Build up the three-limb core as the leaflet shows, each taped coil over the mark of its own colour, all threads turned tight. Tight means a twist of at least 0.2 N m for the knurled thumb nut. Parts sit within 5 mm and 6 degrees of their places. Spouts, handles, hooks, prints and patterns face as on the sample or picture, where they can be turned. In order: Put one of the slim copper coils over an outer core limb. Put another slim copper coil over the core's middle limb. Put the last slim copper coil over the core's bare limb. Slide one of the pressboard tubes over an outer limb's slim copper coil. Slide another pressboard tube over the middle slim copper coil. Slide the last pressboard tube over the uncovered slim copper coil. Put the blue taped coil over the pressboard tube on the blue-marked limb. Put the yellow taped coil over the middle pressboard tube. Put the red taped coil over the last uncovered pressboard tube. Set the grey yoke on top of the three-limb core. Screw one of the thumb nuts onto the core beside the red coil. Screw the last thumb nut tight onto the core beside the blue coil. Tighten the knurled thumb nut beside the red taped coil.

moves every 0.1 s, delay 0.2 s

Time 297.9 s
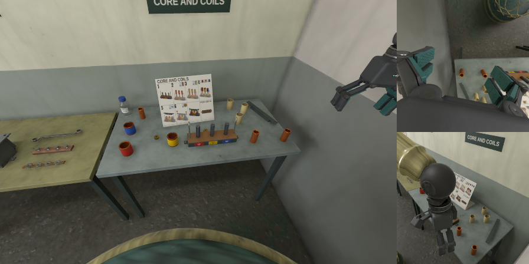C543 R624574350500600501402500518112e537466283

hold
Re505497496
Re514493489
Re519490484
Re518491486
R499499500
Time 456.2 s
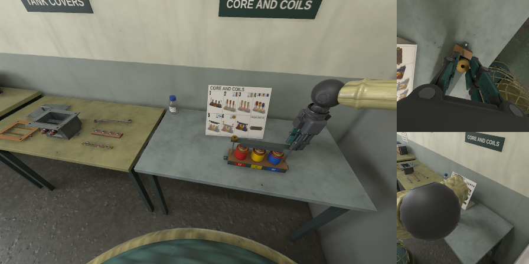C543 R601624359499600501490501401024e664523265

R499499500499553501500
R499499501499553501500e487482503
R499499501499554501500
R499499501499555501500e485480504
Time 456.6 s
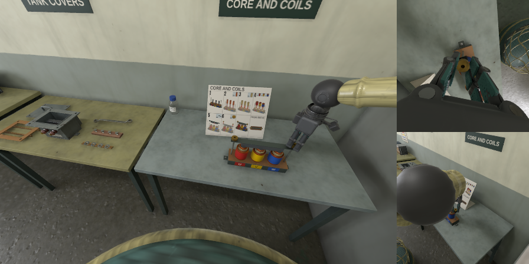C543 R601624359499600502422500438024e659515266

R499499501499555501500
R499499501499555501500e481478504
R499499501499555501500
R499499501499556501500e476476505
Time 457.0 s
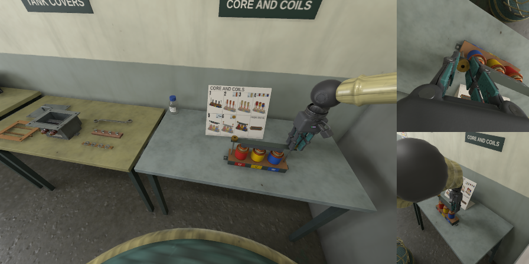C543 R601624359500600501403499524024e649504269

R499499501500556501500
R499499501500556501500e470474507
R499500500499555501500
R499500500499555501500e464474509
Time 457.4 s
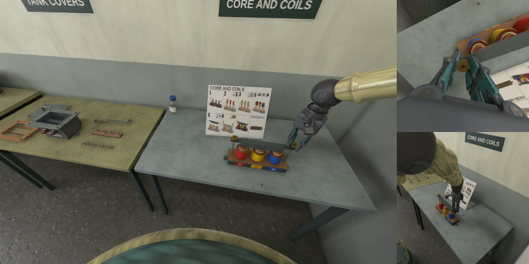C543 R601624359499600501443499582024e641495270

R499500500499556500500e461475510
R499500500499556500500
R499500499499555500500e456478513
R499500499498555500500
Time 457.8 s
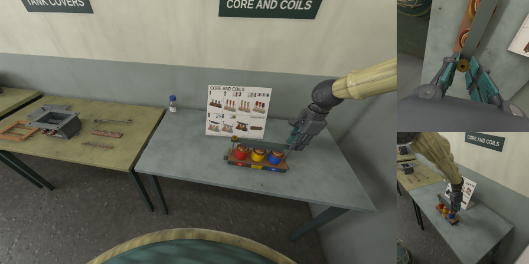C543 R601624360499600501532499595024e621481276

R499501499498555500500e455484515
R499501499498555500500
R499501499498541501500
R499501499498519500500
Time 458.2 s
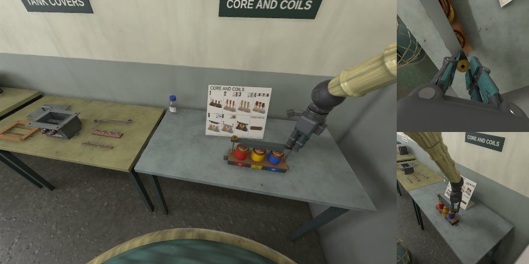C543 R602624359499600502592500540024e601474281

hold
hold
R499500499500476500514e525506493
R499500499500453500500
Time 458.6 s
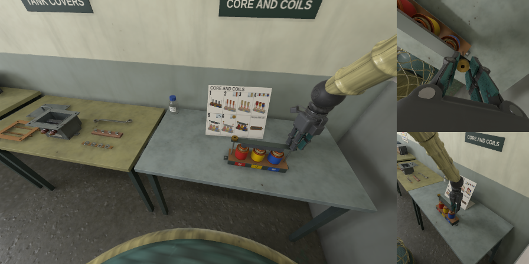C543 R602624359499600501599501513024e596473283

R500500499500444501500e549516486
R500500500500443500500e551520486
R500500501501444500500
R500499501501445500500e545524487
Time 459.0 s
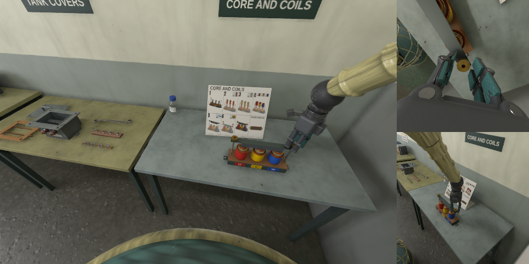C543 R601624359499600501571500571038e615479277

R500499501501445500500
R500500501501445500500e541527490
R499500500500445499500e539529492
R499500500500444499500
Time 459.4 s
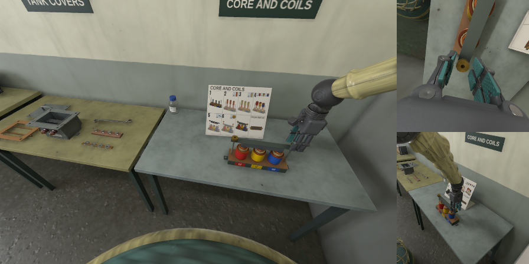C543 R601624360499600501506499600038e629486273

R499500500501444500500e532528492
R499499500501445500500e530528493
R500499500501445500500
R499500500500445500500e523526495
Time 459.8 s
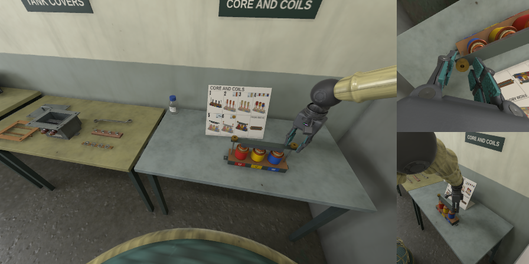C543 R601624359499600501430499571038e644498270

R499500500501445500500
R499500500501445500500e518523496
R499499500501446499500e516522498
R499500500500447499500
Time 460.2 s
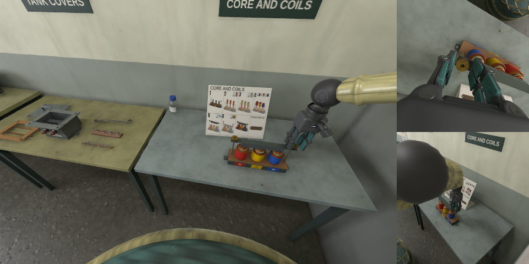C543 R601624359499600501401499487038e656512267

R499500500500447500500e512519498
R499500499501447500500
R500500499501447500500e511517497
R500500499501448499500
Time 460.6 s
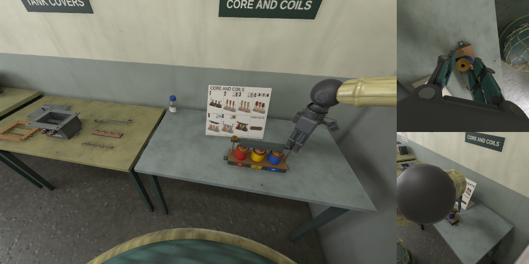C543 R601624359499600500433499426038e660518266

R500500500501448499500e509516499
R499500500500447500500
R500500500500447500500e507515500
R500500500501447500500
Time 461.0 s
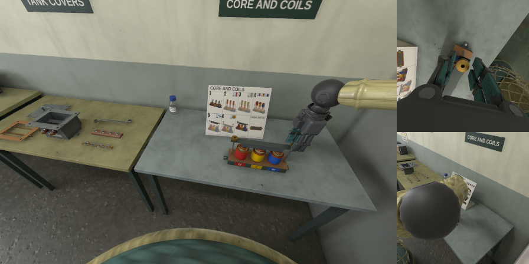C543 R601624359499600501505501400038e665525265

R500499499501447499500e506513498
R500499499501447499500
R500500500500448500500
R500500500500447500500e505511500
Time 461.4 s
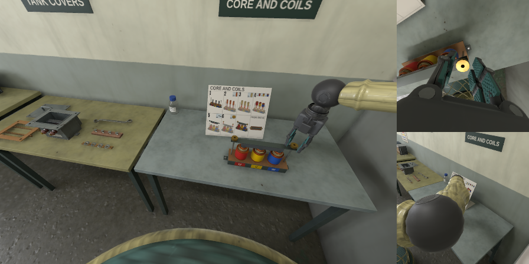C543 R601624359499600501575501433038e667530265

R500500500501447499500
R500500500501447500500
R500499501500454500500e504509500
R500499501500474500500
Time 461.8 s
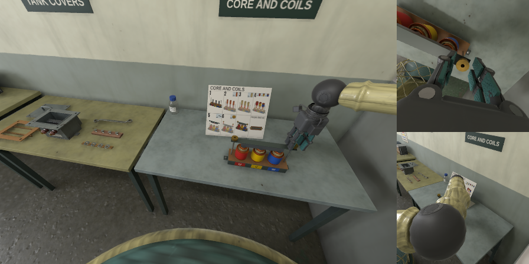C543 R601624359499600501599501516038e670535264

R500500500500492500500
hold
hold
R499500500
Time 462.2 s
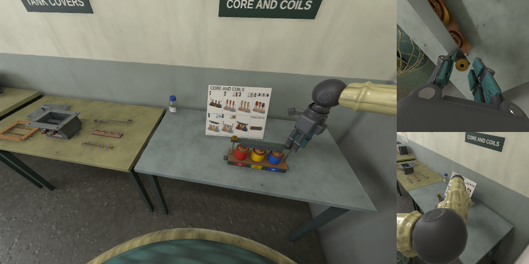C543 R601624359498600500588501547038e670537264

hold
R499500500
R498500500
hold
hold
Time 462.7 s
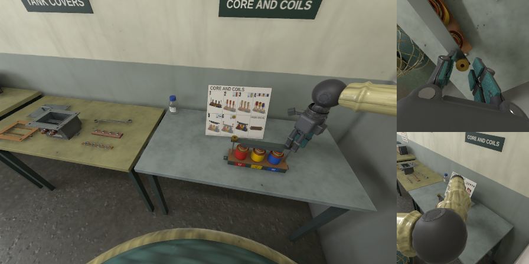C543 R601624359498600500588501547038e670537264

R500500500500521500482
R500499500500542500500e497492499
R499499500500551500500
R500499500499551500493e497492500
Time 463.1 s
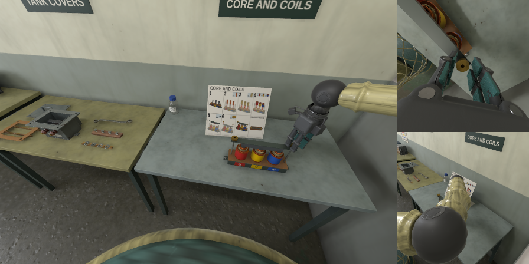C543 R601624359498600501596501527025e670536265

R500499500499552500500
R500499500499552500500
R500499500500552500500e496490500
R499499500500551500500
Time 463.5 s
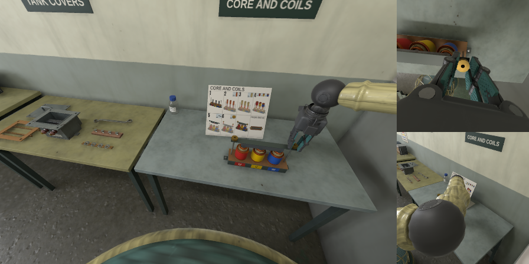C543 R601624359499600501588501453024e668532265

R499499500499551501500e495489500
R499499500499551501500
R499499500499552501500e493488501
R499499500499553500500
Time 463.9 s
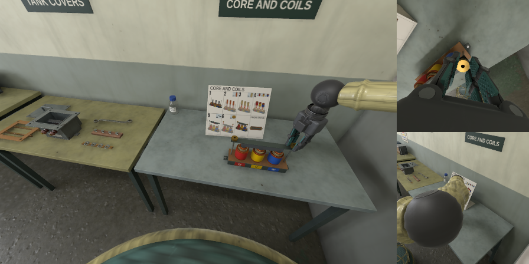C543 R601624359499600501531501405024e666527265

R499499500499554501500e492486502
R499499500499554501500
R499499501499554501500e490485503
R499499501499554501500
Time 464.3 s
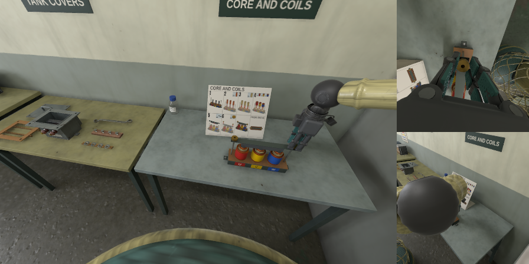C543 R601624359499600501454501411024e663521266

R499499501499555501500e488483503
R499499501499554501500
R499499501499554502500e485481504
R499499501499554502500e484481504
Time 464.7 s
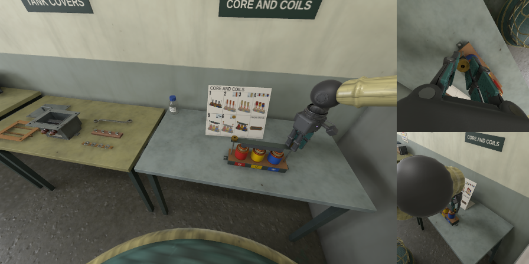C543 R601624359500600501404500472024e657514267

R499499501499554502500e482480504
R499500501499554501500e480478504
R499500501500554501500
R499500501500554501500e474475506
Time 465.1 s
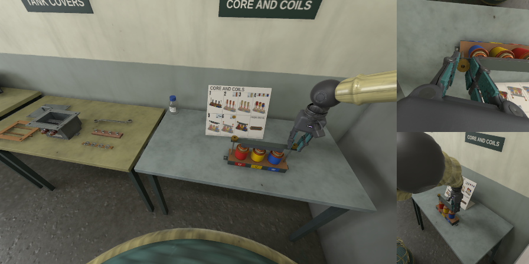C543 R601624359499600501413499550024e650504269

R499500501499554501500
R499500501499554501500e469475508
R499500500499554500500e466476509
R499500500499554500500
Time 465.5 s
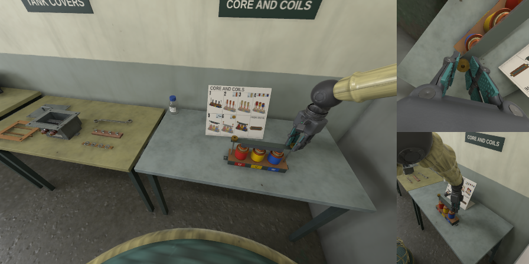C543 R601624360499600501476499597024e638493271

R499501500499554500500e459476512
R499501500498554500500
R499501500498554500500e457480514
R499501499498553500500
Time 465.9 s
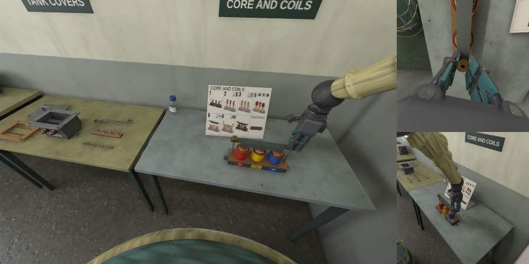C543 R602624360499600502554499584024e623483275

R499501499498541500500
R499501499499520500500
Re499500502
R499501499499500500500
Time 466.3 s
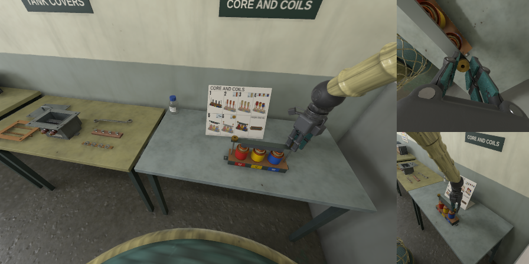C543 R602624359499600502595500532024e605475280

hold
hold
R499500500500500500500
hold
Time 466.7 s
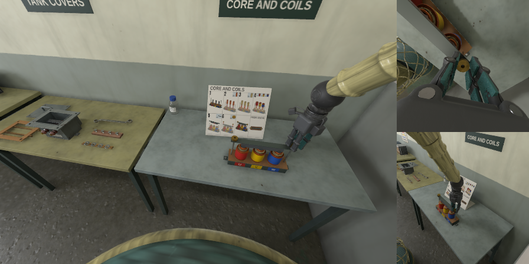C543 R602624359499600502595500531024e604475281

hold
hold
R500500500500500500500
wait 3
R499500500499476500514
R499500500500454500500e540515489
R501501500501446500500
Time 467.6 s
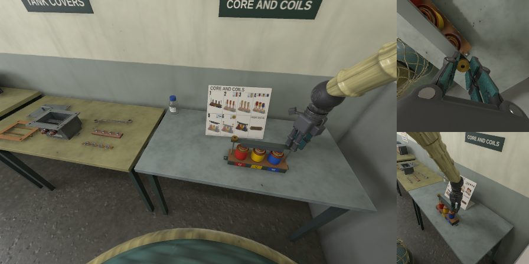C543 R602624359499600502595500530024e604475281

R501500500501446500500e546522487
R499499501500446500500
R499499501501446500500e542526489
R500500500501446500500e540527489
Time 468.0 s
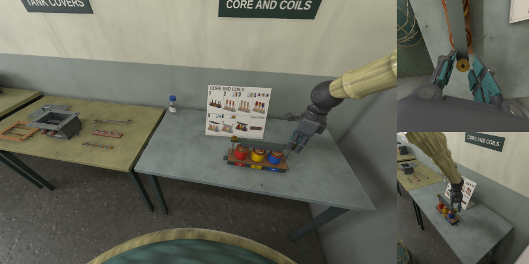C543 R601624359499600501541500591038e626484275

R500500500501446500500e537528491
R499500501501446500500e533527492
R499500501501447499500e530527493
R499500500501447499500
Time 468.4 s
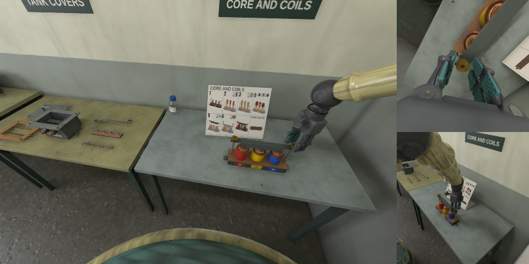C543 R601624360499600501462499593038e642496270

R499499500500446500500e524526495
R499499500500446500500
R500500500501446500500e520524496
R499500500501446500500e519524496
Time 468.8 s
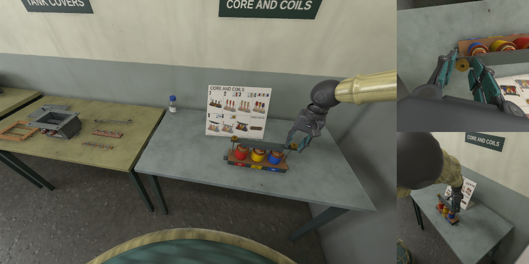C543 R601624360499600501411499546038e650504269

R499500499501446499500
R499500499501446499500e514520498
R499499500500446500500
R500500499500446500500e512519498
